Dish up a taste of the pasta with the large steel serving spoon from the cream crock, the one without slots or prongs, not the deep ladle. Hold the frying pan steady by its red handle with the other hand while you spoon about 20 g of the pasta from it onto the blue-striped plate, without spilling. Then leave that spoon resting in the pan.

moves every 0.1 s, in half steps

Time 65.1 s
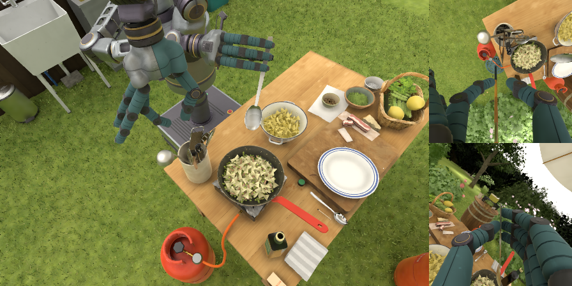C557 R526637421591496459466435432000t500487731i537512734m500511734r463511734e345661494 L454639364505598481594502535029t500530732i537336707m500473734r463337708e477528487

R505494509
R500494507498500499500 L498494506
R499496504 L498494506498500499500
hold
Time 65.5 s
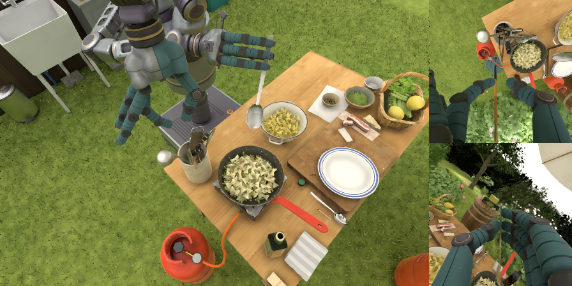C557 R527637422591495459465436431000t500487731i537512734m500511734r463511734e345663494 L455639364506598481594501535029t500530732i537336707m500473734r463337708e476528487

hold
hold
hold
L500494507
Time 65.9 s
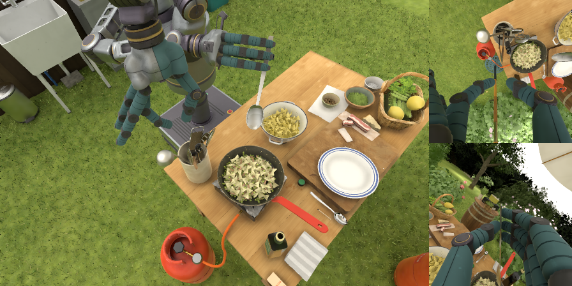C557 R527637422591495459465436431000t500487731i537512734m500511734r463511734e345663494 L455639363506598481594501535029t500530732i537336707m500473734r463337708e476528487

R498496506 L500494507
hold
hold
hold
hold
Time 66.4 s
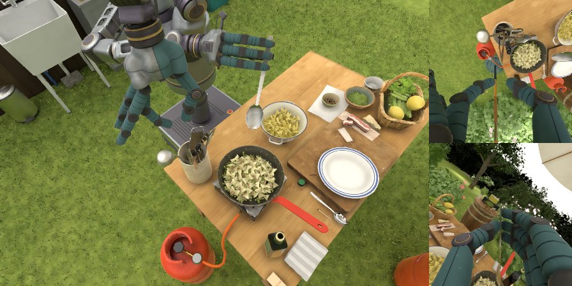C557 R526637422591495459465436431000t500487731i537512734m500511734r463511734e345663494 L455639364506598481594501535029t500530732i537336707m500473734r463337708e476528487

R502502504e506512499 L499502504e485506493
R502516504e506526499 L499514504e485520493
R499532504e503538500 L499532504e488536493
R499544504e502548501 L502544504e490544493
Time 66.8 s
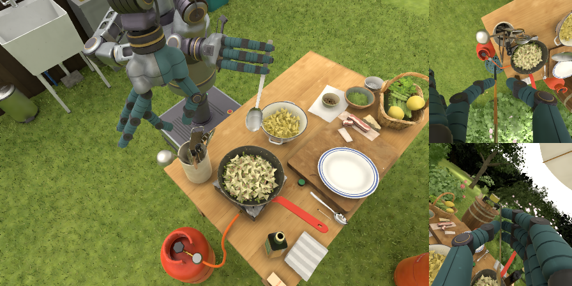C557 R526642422591495459466436431000t500487731i537512734m500511734r463511734e345667494 L454645364506598481594501535029t500530732i537336707m500473734r463337708e475532487

R500550503e502554501 L502550504e488544493
R502546504e503548500 L499544504e489544494
R500542503e503546500 L498540506e489544494
R499538504e501540498 L501538506e492544494
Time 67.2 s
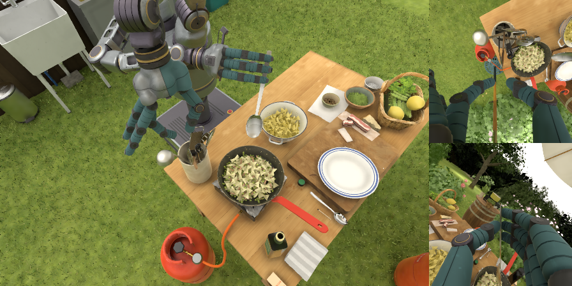C557 R526653422591495459465436431000t500487731i537512734m500511734r463511734e346678495 L454655364506598481594501535029t500530732i537336707m500473734r463337708e475541487

R499538504e501538498 L501538506e490544493
R499536504e501538498 L502536504e489544494
R502538504e501538498 L499536504e489544494
R502540504e501540498 L499538504e490544493
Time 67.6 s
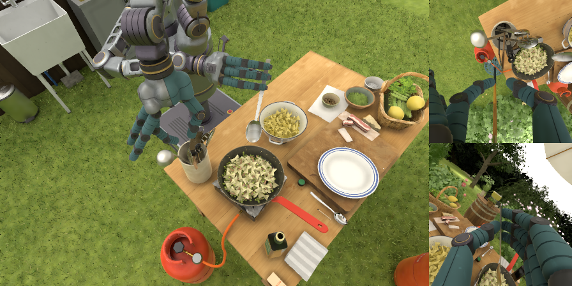C557 R527661422591495459465436431000t500487731i537512734m500511734r463511734e345687495 L454663364506598481594501535029t500530732i537336707m500473734r463337708e475550487

R500538503e501540498 L501538506e490544493
R500536503e501538498 L502536504e491544495
R499526504e501530496 L499526504e492544497
R501512506 L499512504e494530495
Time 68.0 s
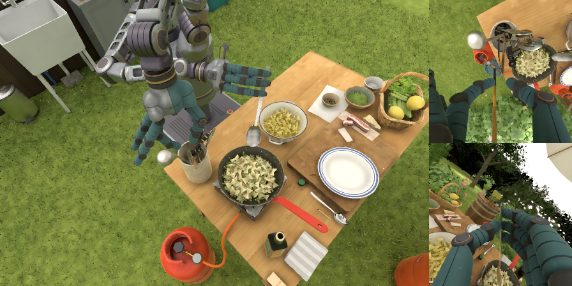C557 R526669422591495459465436431000t500487731i537512734m500511734r463511734e345695494 L455671364506598481594501535029t500530732i537336707m500473734r463337708e475559487

hold
hold
R500500503
hold
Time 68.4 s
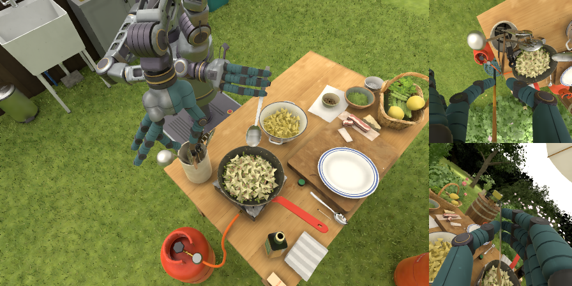C557 R527669422591495459465436431000t500487731i537512734m500511734r463511734e345695494 L454671364506598481594501535029t500530732i537336707m500473734r463337708e476560487

Lt500499500
L502504504
L505514504t500493498i500504503m500511497r500501501
L507528500499500502500t500497500i500500499m500502500r500499499
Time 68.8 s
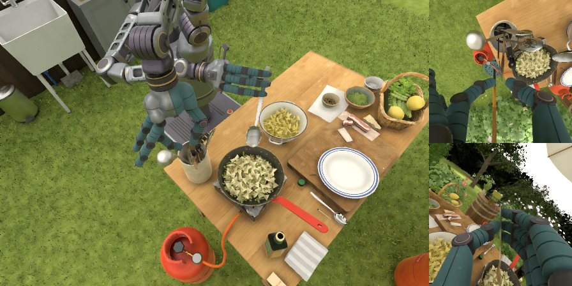C557 R527669422591495459465436431000t500487731i537512734m500511734r463511734e345695494 L455674363506598481594501535021t500527731i537338709m500478733r463337708e475560487

L508536499t500495498i500501500m500506498r500499499
L507538498t500487495i500506505m500518493r500503503
L504532498t500498500i500499500m500503500r500498498
R499496504 L501524498t500493498i500503503m500510497r500502501
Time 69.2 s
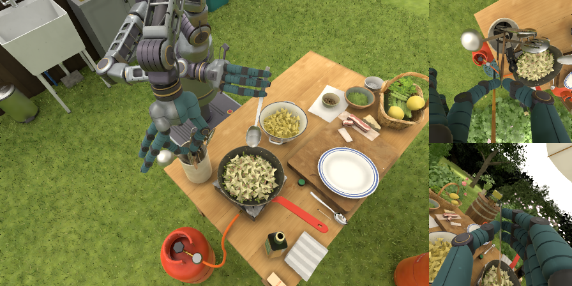C557 R526669422591495459465436431000t500487731i537512734m500511734r463511734e345695494 L456682362506598481594502535005t500520729i537339709m500487731r463339709e472561484

L502516501t500506503i500495496m500489505r500497497
L500508503i500497497
hold
L500496503
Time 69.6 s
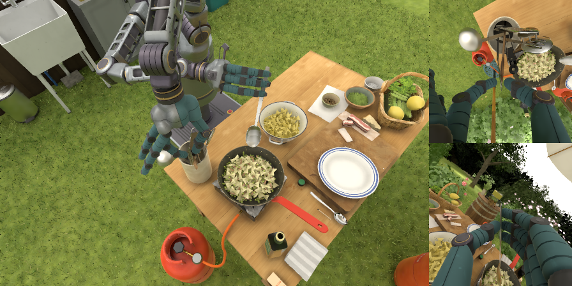C557 R526669422591495459465436431000t500487731i537512734m500511734r463511734e345695494 L456684362505598480594502535018t500524731i537336707m500478734r463337707e471561483

Lt500498501m500503501r500499499
Lt500496500m500505500
Lt500496500m500505500
Lt500495500m500506500
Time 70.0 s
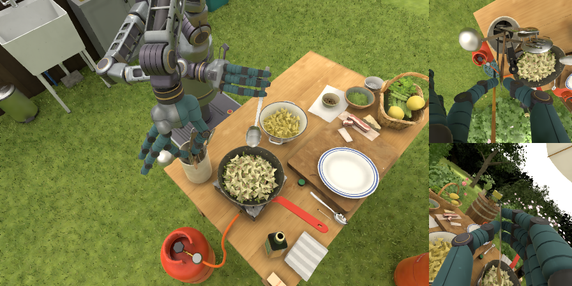C557 R526669422591495459465436431000t500487731i537512734m500511734r463511734e345695494 L456684362505598480594502535010t500521732i537336706m500483735r463336707e471561483

Lt500496500m500505500
Lt500496501m500506500
Lt500496500m500506499
Lt500495500m500504500
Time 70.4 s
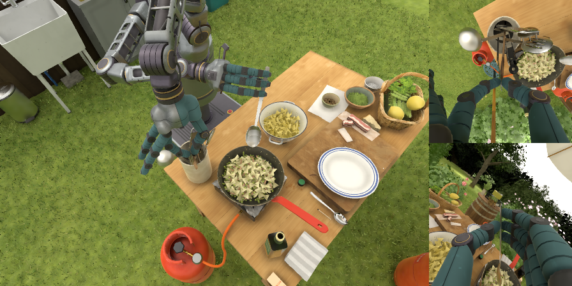C557 R526669422591495459465436431000t500487731i537512734m500511734r463511734e345695494 L456684362505598480594502535000t500517732i537336706m500489735r463336706e471561483

L499496504498498499500t500499499m500502499
L496496505500494497500t500489495i500505505m500518492r500505505
L494494505501486496500t500479490i500509507m500533482r500510508
L489494504500478493500t500473486i500510508m500541476r500510508
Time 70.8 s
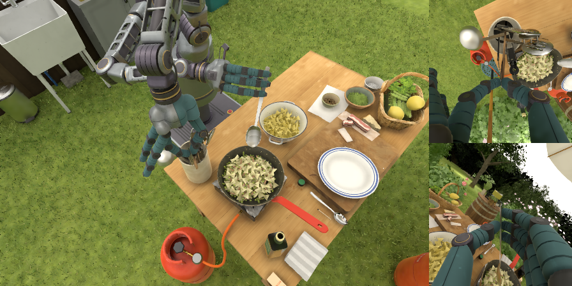C557 R526669422591495459465436431000t500487731i537512734m500511734r463511734e345695494 L456684362508598481592501540000t500515731i537340710m500491734r463340711e469561483

L488494506501474488500i500510508m500539477r500510508
L487494507503474487500t500474487i500510507m500540477r500510507
L485494506503474490500i500511507r500511507e428508475
L488494506503472490500i500511507r500511507e427510474
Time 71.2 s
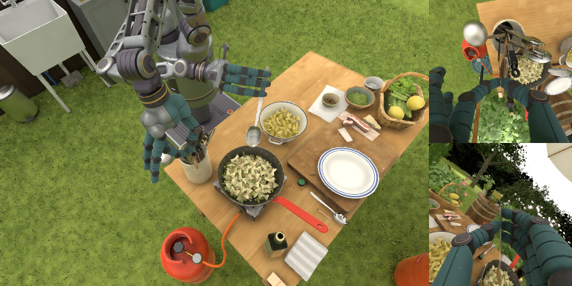C557 R526669422591495459465436431000t500487731i537512734m500511734r463511734e345695494 L453683362519597485581493559000t500514731i537355721m500491734r463356722e460562480

L487494507501472488500i500511507r500511507
L486494505503472487500i500511506r500511506
L486494505504472488500i500511506r500511506
L486496505504472488500i500511506r500509504
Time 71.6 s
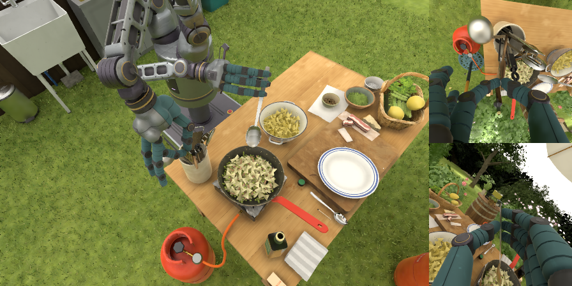C557 R526669422591495459465436431000t500487731i537512734m500511734r463511734e345695494 L451683363530595492566486574000t500514731i537369729m500491734r463369729e447564476

L488496506503474490500i500509504r500508504
L488494506503474490500
L489494504503474490500
L489496504502478491500
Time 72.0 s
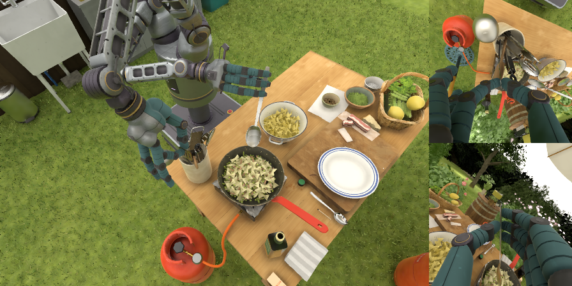C557 R526669422591495459465436431000t500487731i537512734m500511734r463511734e346695494 L449683363537593500549480585000t500514731i537376732m500491734r463375732e435569471

L494496505500484493500t500482492m500529485
L498496506501492496500t500495498m500509497
L499494504t500501500m500499500
Lt500501500m500499500
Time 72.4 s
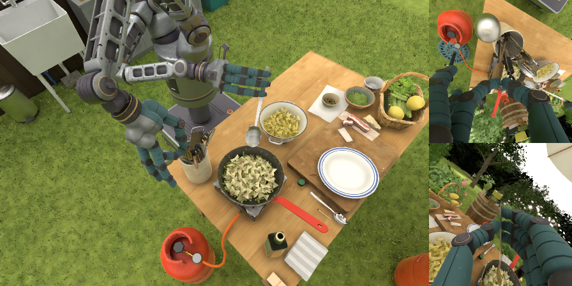C557 R526669422591495459465436431000t500487731i537512734m500511734r463511734e346695494 L448683364540592502544479587000t500516732i537376732m500489735r463376732e430571468

Rt500523489i500484493 Lt500501499m500499499
Lt500502499m500499499
Lt500506500i500490496m500492500r500490495
Lt500511500i500475487m500488500r500478488
Lt500508501i500474485r500478487
